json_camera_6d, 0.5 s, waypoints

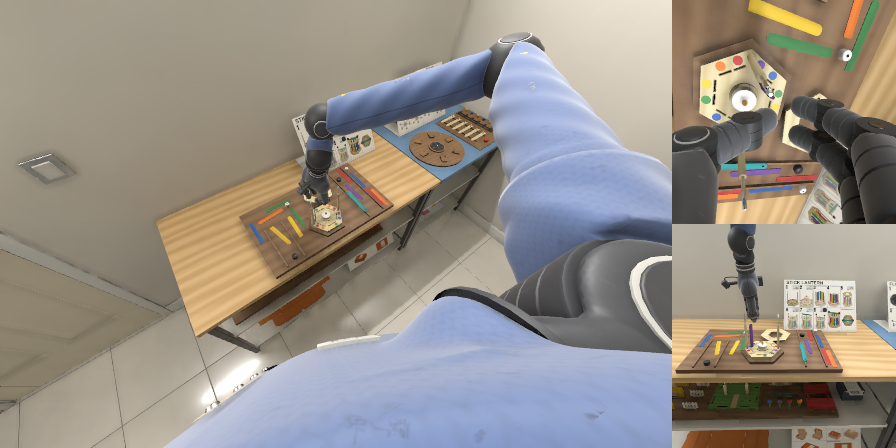R -84 -109 917, -14 33 93, -70 -70 15, 11, tips 0 -17 177, 15 16 178, -15 16 178. Base. Head -20 55. Camera 879, 0 -57 -82
{"arm": {"position": [-0.084, -0.109, 0.917], "rotation": [-0.704, 0.632, -0.325, -0.697, -0.702, 0.146], "gripper": 0.011, "thumb": [0.000, -0.017, 0.177], "index": [0.015, 0.016, 0.178], "middle": [-0.015, 0.016, 0.178]}, "base": [0.000, 0.000, 0.000], "head": [-0.346, 0.962]}

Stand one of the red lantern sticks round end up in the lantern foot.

{"arm": {"position": [-0.107, -0.163, 0.955], "rotation": [-0.847, 0.444, -0.293, -0.518, -0.814, 0.262], "gripper": 0.064, "thumb": [0.000, -0.048, 0.177], "index": [0.015, 0.046, 0.178], "middle": [-0.015, 0.046, 0.178]}, "base": [0.000, 0.000, 0.000], "head": [-0.344, 0.961]}
